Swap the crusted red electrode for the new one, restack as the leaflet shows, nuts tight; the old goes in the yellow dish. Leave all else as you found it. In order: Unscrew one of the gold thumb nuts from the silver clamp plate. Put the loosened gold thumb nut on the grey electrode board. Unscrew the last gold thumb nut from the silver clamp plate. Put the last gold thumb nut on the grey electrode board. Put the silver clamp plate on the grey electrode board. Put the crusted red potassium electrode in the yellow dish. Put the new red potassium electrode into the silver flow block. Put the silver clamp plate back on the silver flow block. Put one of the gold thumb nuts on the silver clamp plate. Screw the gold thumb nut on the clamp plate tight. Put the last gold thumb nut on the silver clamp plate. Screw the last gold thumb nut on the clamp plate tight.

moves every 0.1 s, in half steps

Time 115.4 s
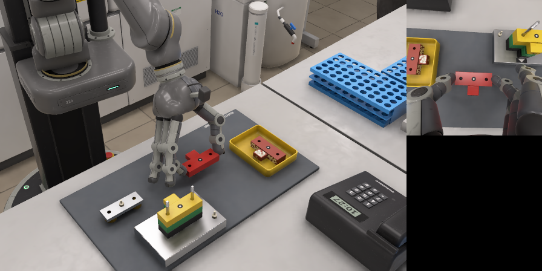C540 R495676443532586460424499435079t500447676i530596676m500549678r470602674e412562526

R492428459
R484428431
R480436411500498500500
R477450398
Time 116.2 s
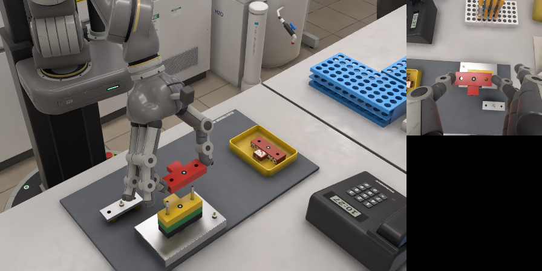C540 R488654409532586461424499435079t500447676i530595676m500549678r470602674e412565513

R491508467498500500500
R497508488
R500504498
hold
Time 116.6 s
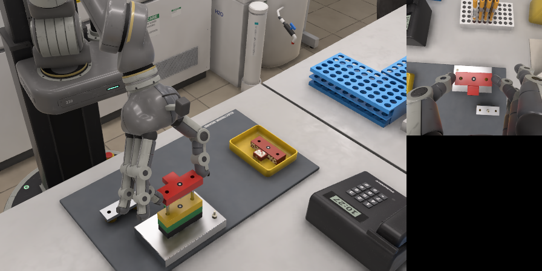C540 R487656404532586461424498434079t500447676i530595676m500549678r470602674e412566509

hold
hold
hold
R498506502
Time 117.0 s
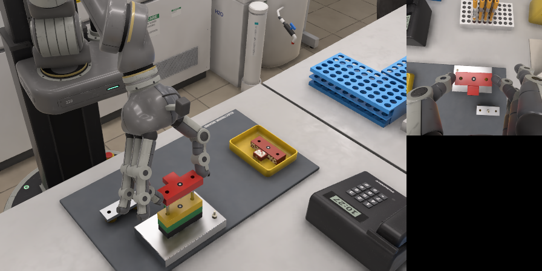C540 R487656404532586460424498435079t500447676i530595676m500549678r470602674e412566509

R498510502500502498500
R500512500
R500510500
R500510500
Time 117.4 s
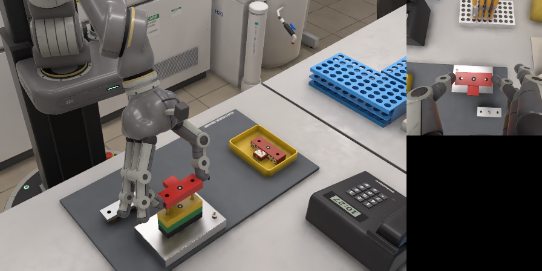C540 R487659404533586460424499435079t500447676i530595676m500549678r470602674e412566509

R500508500
R500506502
hold
hold
hold
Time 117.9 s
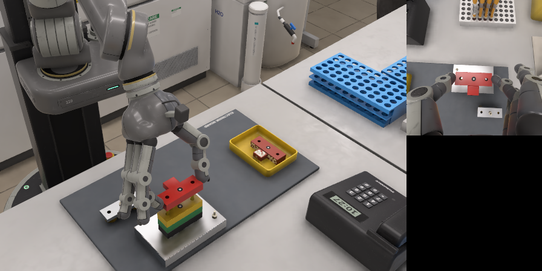C540 R487660404533586460424499435079t500447676i530595676m500549678r470602674e412566509

R500504498
R500508498
R500512498
R500510500
